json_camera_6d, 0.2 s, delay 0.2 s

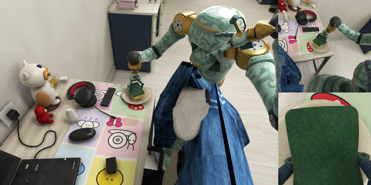R -17 -9 944, 5 93 36, -93 17 -32, 48, tips 0 -28 97, 0 30 97. L 219 -141 537, -64 6 76, 48 -74 46, 83, tips 0 50 96, 0 -49 97. Camera 702, -1 -71 -70
{"right": {"position": [-0.017, -0.009, 0.944], "rotation": [0.361, 0.322, -0.875, -0.932, 0.170, -0.321], "gripper": 0.048, "thumb": [0.000, -0.028, 0.097], "index": [0.000, 0.030, 0.097]}, "left": {"position": [0.219, -0.141, 0.537], "rotation": [-0.593, -0.668, -0.450, 0.484, -0.742, 0.464], "gripper": 0.083, "thumb": [0.000, 0.050, 0.096], "index": [0.000, -0.049, 0.097]}}

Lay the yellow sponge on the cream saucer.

{"right": {"position": [-0.016, 0.003, 0.956], "rotation": [0.360, 0.323, -0.875, -0.932, 0.169, -0.321], "gripper": 0.032, "thumb": [0.000, -0.024, 0.097], "index": [0.000, 0.022, 0.097]}, "left": {"position": [0.219, -0.141, 0.537], "rotation": [-0.593, -0.668, -0.450, 0.484, -0.742, 0.464], "gripper": 0.083, "thumb": [0.000, 0.050, 0.096], "index": [0.000, -0.049, 0.097]}}
